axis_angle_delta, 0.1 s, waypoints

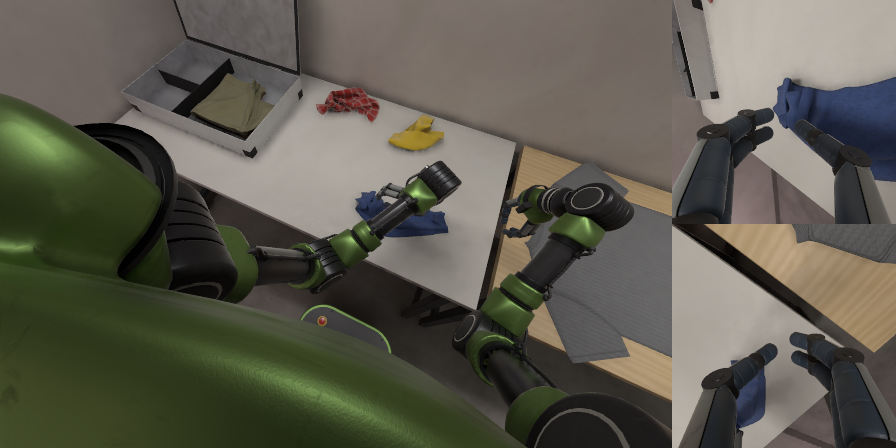R 578 -279 132, 0 0 -100, -77 -64 0, 14, tips 0 -16 146, 12 15 147, -12 15 147. L 534 68 81, 17 70 -69, -14 -68 -72, 22, tips 0 20 146, 12 -19 146, -12 -19 147. Base. Head 26 64. Camera 89 25 782, 39 19 -90, 44 -90 0

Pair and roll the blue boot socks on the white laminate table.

right position: 0.0 0.0 0.0; rotation: -0.68 -0.52 -0.52 0.3; gripper: 1.3; thumb: 0.0 0.0 0.0; index: 0.0 0.0 0.0; middle: 0.0 0.0 0.0
left position: 0.0 -0.1 0.6; rotation: -0.98 0.16 0.09 7.6; gripper: 2.2; thumb: 0.0 0.1 0.0; index: 0.0 -0.1 0.0; middle: 0.0 0.0 0.0
base: -0.1 0.0 0.0
